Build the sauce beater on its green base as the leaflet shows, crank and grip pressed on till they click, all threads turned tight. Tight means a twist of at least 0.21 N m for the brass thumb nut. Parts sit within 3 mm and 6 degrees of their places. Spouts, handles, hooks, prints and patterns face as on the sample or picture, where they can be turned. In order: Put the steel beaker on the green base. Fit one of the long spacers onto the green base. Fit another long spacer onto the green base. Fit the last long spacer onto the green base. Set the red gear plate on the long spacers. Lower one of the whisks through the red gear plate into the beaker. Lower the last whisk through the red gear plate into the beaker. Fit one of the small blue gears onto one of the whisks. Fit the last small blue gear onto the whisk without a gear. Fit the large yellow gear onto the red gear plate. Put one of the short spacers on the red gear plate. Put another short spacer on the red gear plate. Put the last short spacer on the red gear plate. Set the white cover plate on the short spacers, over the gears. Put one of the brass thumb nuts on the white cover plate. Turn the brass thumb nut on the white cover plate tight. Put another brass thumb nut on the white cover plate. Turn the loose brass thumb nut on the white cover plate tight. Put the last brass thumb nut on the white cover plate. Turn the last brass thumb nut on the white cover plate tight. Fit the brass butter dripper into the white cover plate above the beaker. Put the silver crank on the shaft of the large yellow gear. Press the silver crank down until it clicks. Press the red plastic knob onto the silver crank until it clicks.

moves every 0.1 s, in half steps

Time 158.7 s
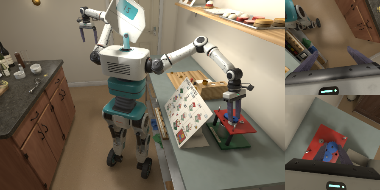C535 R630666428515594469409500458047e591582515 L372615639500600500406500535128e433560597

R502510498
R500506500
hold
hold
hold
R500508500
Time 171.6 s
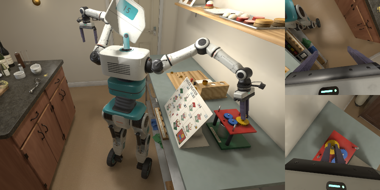C535 R646664430519594471416500445017e591582509 L372615639500600500406500535128e433560597

hold
R500500500500500500512
hold
hold
hold
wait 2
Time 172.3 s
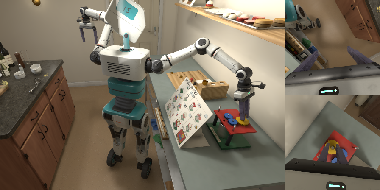C535 R646664430519594471416500445029e591582509 L372615639500600500406500535128e433560597

R500484500500500500507
R500464500
R500440500
R498428502
R499442506
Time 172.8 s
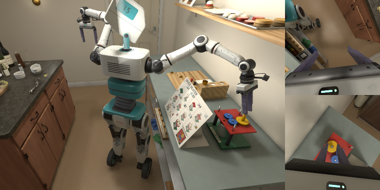C535 R645651430519594471417500445036e589579510 L372615639500600500406500535128e433560597

R499470516500502498500
R497490542496506497500
R493502568492508497500
R491508588491508494500
R490510598491508494500
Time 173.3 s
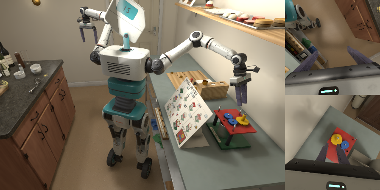C535 R644650447521591465413500450036e586576526 L372615639500600500406500535128e433560597

R489510602490510496500
R489510602490510496500
R489510602491510494500
R487510599491510494500
R487510599490510496500
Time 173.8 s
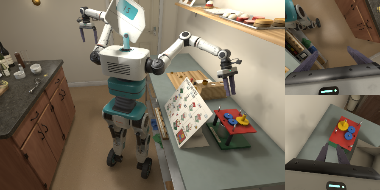C535 R641652475522586454409501458036e574584556 L372615639500600500406500535128e433560597

R489510602490510498500e446548580
R489510602490510496500
R487510599490510496500
R487510599490510496500
R489510602488510498500
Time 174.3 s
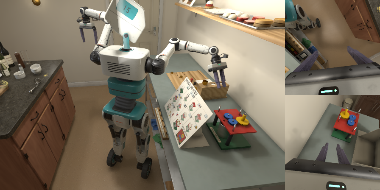C535 R637655503520579443406500467036e559600575 L372615639500600500406500535128e433560597

R489510602488510498500
R487508599490510496500
R487508599490510496500
R487508599490510498500
R487510599490510498500
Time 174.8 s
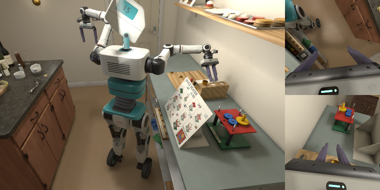C535 R634657531516572433403500476036e549614582 L372615639500600500406500535128e433560597

R489514600490510496500
R488528593490508498500e506522499
R490546585490508498500
R493568568492506499500
R494588546496504499500
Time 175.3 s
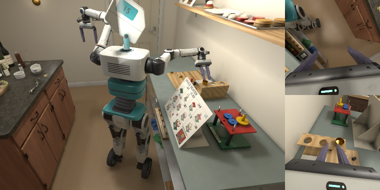C535 R631670554513565425401500483036e551623581 L372615639500600500406500535128e433561597

R498598526500504500500
R499594516500502500500
R500572510
R501546506
R500522502
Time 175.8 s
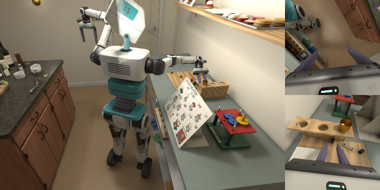C535 R631690557512564424401500485036e555634577 L372615639500600500406500535128e433561597

hold
hold
hold
R502508488
R504516474
R507524459
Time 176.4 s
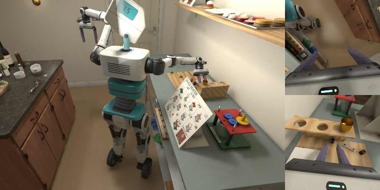C535 R631692555512564424401500484036e555636577 L372615639500600500406500535128e433561597

R509530447
R510532443
R509532447
R506530463
R503524480e505508493
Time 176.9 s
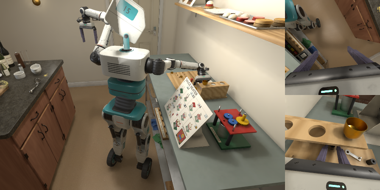C535 R633700541512564424401500484036e553641576 L372615639500600500406500535128e433561597

R501512492e505500497
hold
hold
R500500502
R500500500500500500464
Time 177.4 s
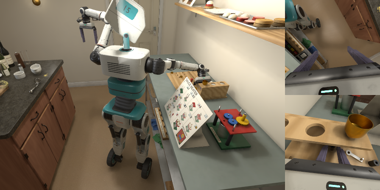C535 R633702540512564424401500484036e554641576 L372615639500600500406500535128e433560597

R500500500
hold
hold
hold
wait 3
R499490504
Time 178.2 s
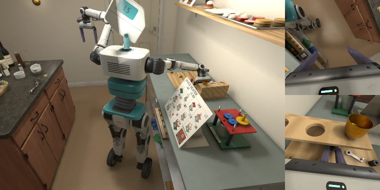C535 R633702540512564424401500484020e554641576 L372615639500600500406500535128e433560597

R498478514
R493466539
R490460561
R488456569
R490450561
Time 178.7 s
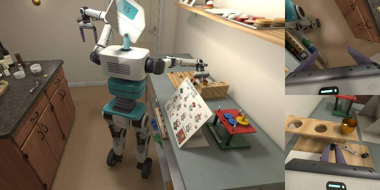C535 R631693552512564424401500484020e554636577 L372615639500600500406500535128e433560597

R494434534
R497418506500502500500
R498406489
R499402482
R499406471
